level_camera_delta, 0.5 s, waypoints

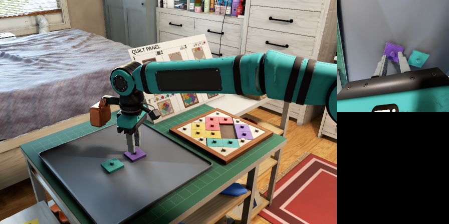R -112 508 771, 0 100 0, -33 0 -95, 30. Camera 1411, 0 45 89, 100 1 0

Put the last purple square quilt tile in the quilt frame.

R500517500500500500480
